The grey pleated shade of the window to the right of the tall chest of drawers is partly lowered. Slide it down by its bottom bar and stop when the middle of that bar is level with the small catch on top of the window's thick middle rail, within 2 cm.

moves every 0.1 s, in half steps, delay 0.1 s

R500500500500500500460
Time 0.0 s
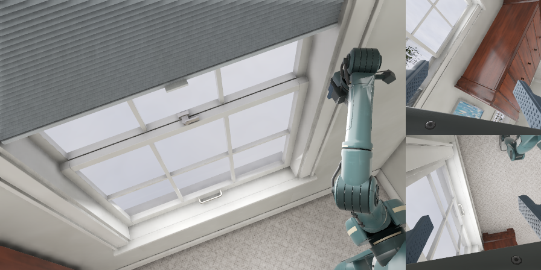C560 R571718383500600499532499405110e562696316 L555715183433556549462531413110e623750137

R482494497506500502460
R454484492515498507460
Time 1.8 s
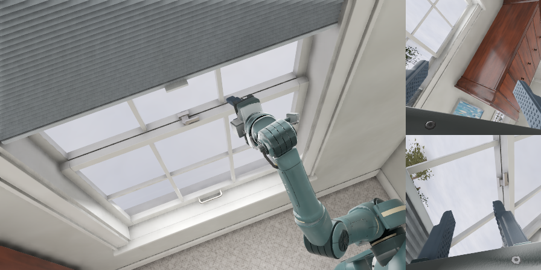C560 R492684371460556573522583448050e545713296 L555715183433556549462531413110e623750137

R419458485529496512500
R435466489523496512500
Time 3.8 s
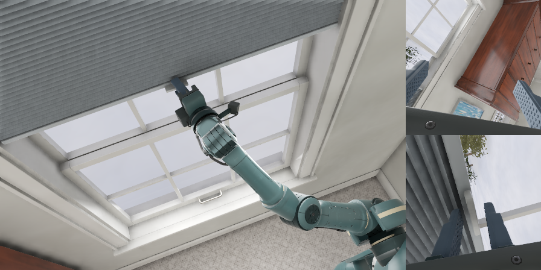C560 R460675386450517585509598485029e533720314 L555715183433556549462531413110e623750137

R500500498500500502471
hold
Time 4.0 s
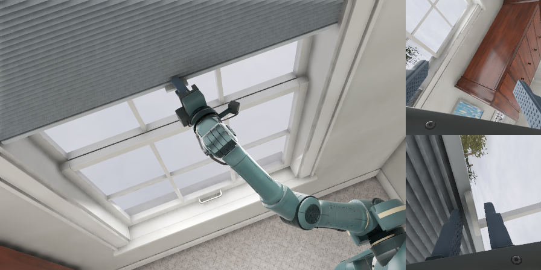C560 R460675386450517585509598485029e533719314 L555715183433556549462531413110e623750137

hold
hold
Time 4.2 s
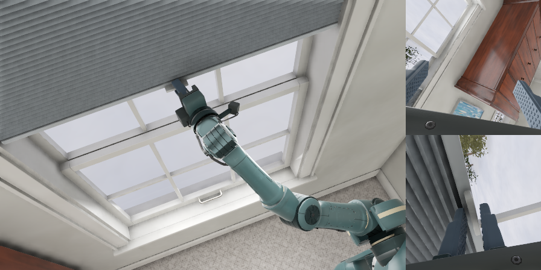C560 R460675386450517585508599485014e533720314 L555715183433556549462531413110e623750137

hold
hold
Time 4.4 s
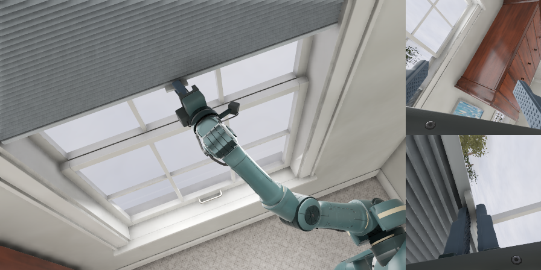C560 R460675386450517585507599485010e533720314 L555715183433556549462531413110e623750137

hold
hold
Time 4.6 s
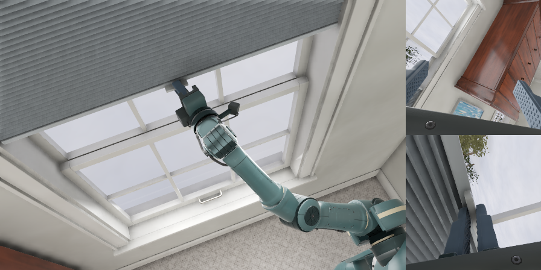C560 R460675386450516585507599485010e533720313 L555715183433556549462531413110e623750137

R500518500
R500538500
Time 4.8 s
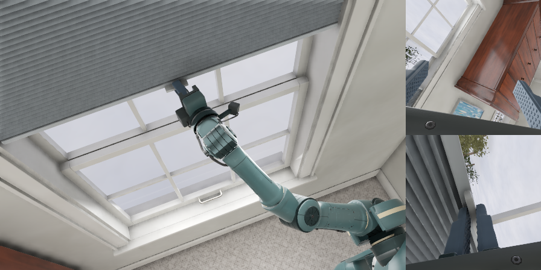C560 R460675386450516585506599486010e533720313 L555715183433556549462531413110e623750137

R498564500
R498582500497500494500
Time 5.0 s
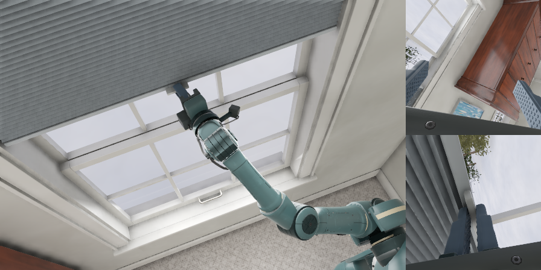C560 R460679386450514585506599487009e531723309 L555715183433556549462531413110e623750137

R498598500
R498608502e493550443
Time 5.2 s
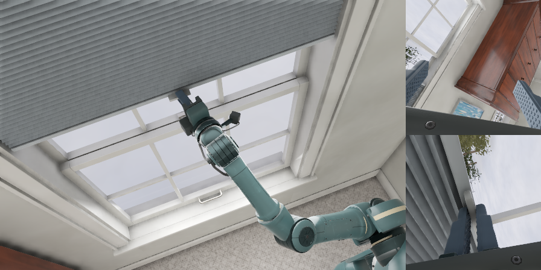C560 R460687386449514585505599487009e529728302 L555715183433556549462531413110e623750137

R498614502
R498616502
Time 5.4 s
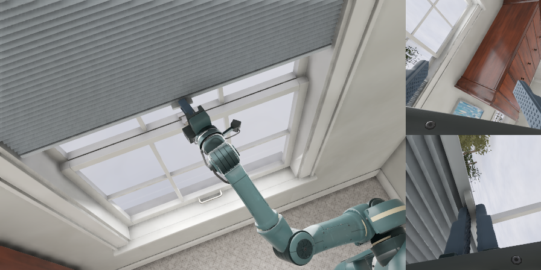C560 R460698386449513585505599488009e528734296 L555715183433556549462531413110e623750137

R498616502
R498614502
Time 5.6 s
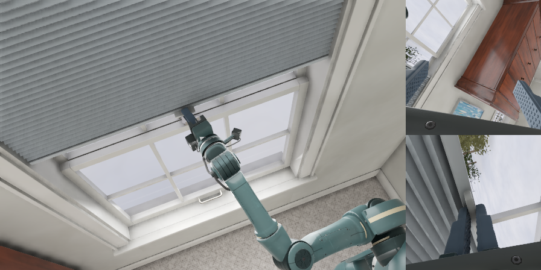C560 R460709386449513585505599488009e528740290 L555715183433556549462531413110e623750137

R498616502
R496616502
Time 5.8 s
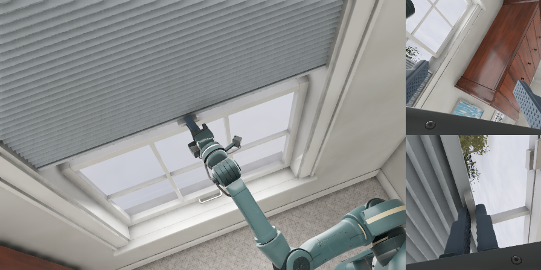C560 R460720386449513585505599488009e528746286 L555715183433556549462531413110e623750137

R496614502
R496612502
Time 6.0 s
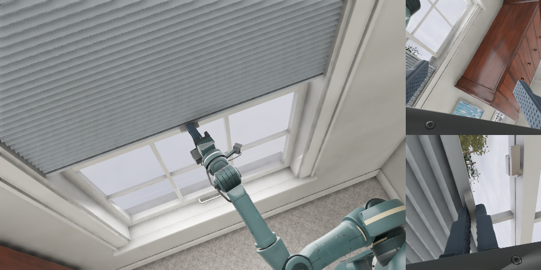C560 R460731386449513585505599488009e528752283 L555715183433556549462531413110e623750137

R496604502e503536486
R496590502
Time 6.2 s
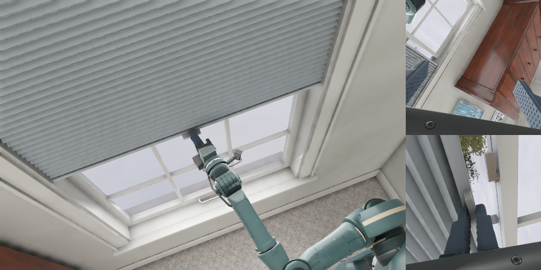C560 R460741386449513585505599488009e528758281 L555715183433556549462531413110e623750137

R496570502
R496552502
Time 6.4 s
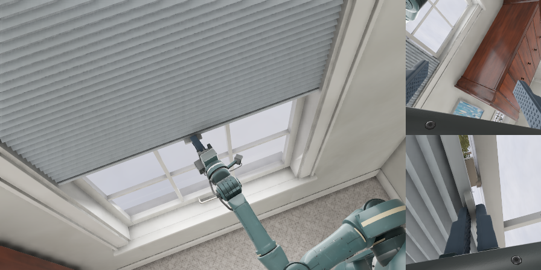C560 R460749386450513585505599488009e529761279 L555715183433556549462531413110e623750137

R496534502495500494500
hold
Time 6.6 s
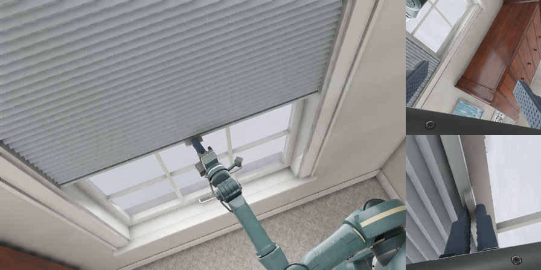C560 R460752386450514585505599487009e529764279 L555715183433556549462531413110e623750137

hold
hold
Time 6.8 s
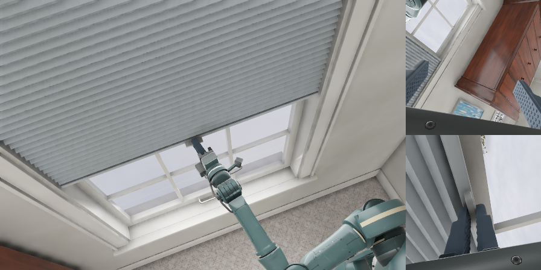C560 R460753386450514585505599487009e529764279 L555715183433556549462531413110e623750137

R496510500495500494540
R496510498
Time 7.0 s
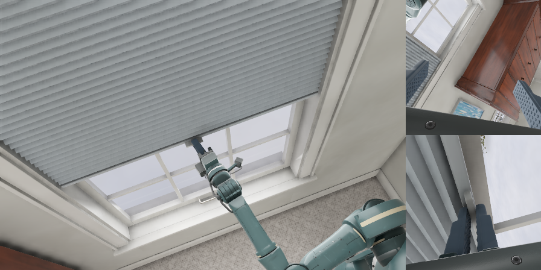C560 R460753386450514585505599487009e529764279 L555715183433556549462531413110e623750137

R496506496
R503500490
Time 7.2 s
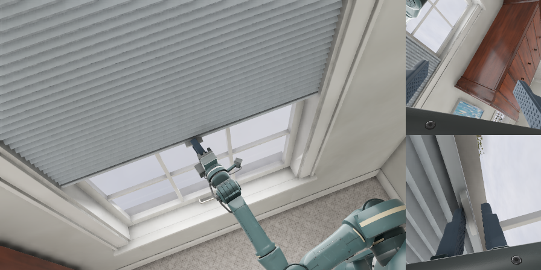C560 R460754385450516585508599486026e529764278 L555715183433556549462531413110e623750137

R508498473
R510496455
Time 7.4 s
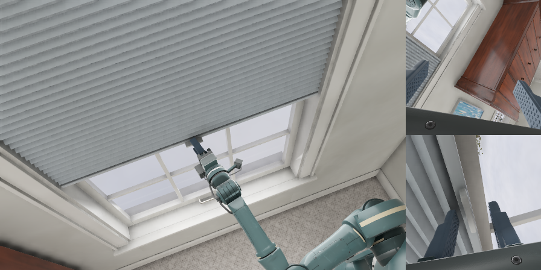C560 R460754384450517585508599485044e529764278 L555715183433556549462531413110e623750137

R511492437e529532462
R512490427e522572476
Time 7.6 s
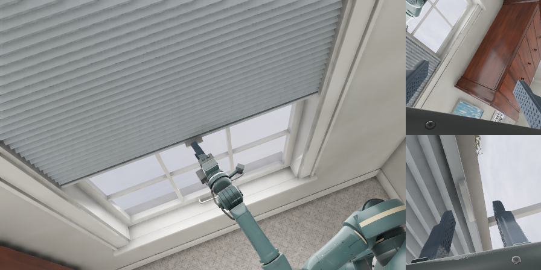C560 R461753378450517585508599485049e532765275 L555715183433556549462531413110e623750137

R509492435e515582491
R504494448e510562499
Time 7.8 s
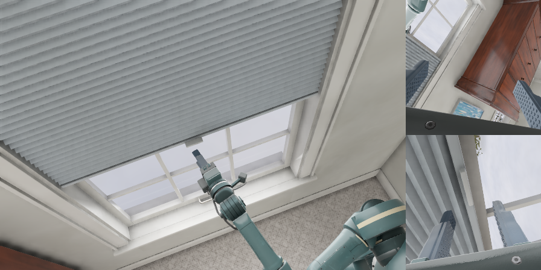C560 R463752370450517585508599485049e534772272 L555715183433556549462531413110e623750137

R502496474e504530502
hold
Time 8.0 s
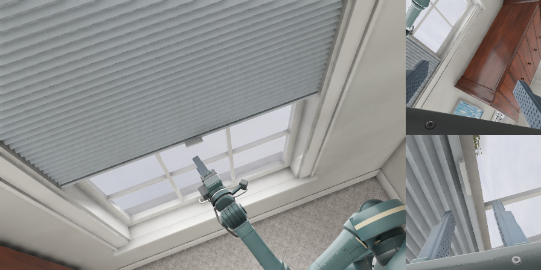C560 R463751365450517585508599485049e536779271 L555715183433556549462531413110e623750138

hold
hold
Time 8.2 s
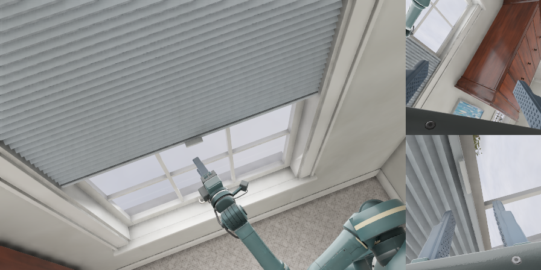C560 R463751365450517585508599485049e536780271 L555715183433556549462531413110e623750137

R500500500
hold
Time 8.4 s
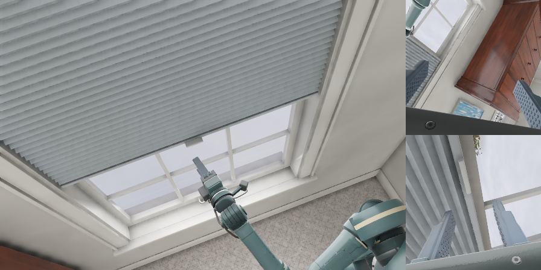C560 R463751365450517585508599485049e536780272 L555715183433556549462531413110e623750137

hold
hold
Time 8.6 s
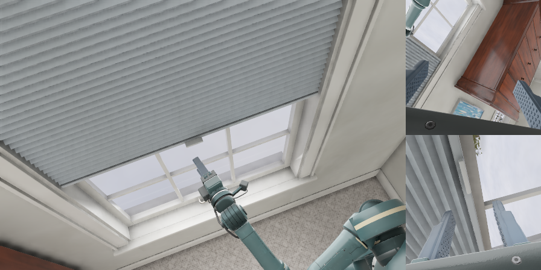C560 R463751365450517585508599485049e536780271 L555715183433556549462531413110e623750137

hold
hold
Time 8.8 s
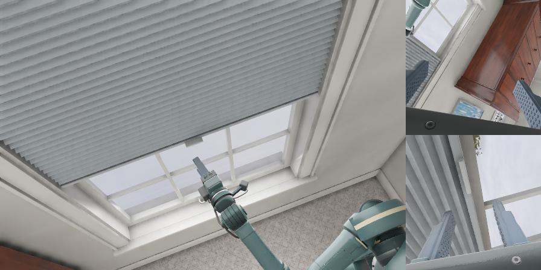C560 R463751365450517585508599485049e536780271 L555715183433556549462531413110e623750137

hold
hold
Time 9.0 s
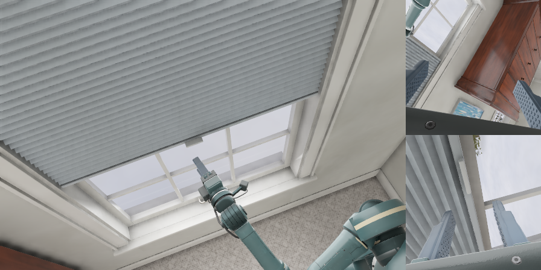C560 R463751365450517585508599485049e536780271 L555715183433556549462531413110e623750137

hold
hold
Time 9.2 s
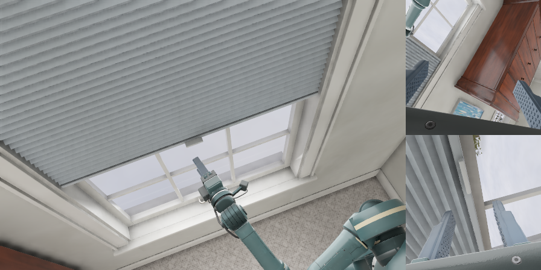C560 R463751365450517585508599485049e536780271 L555715183433556549462531413110e623750137

done
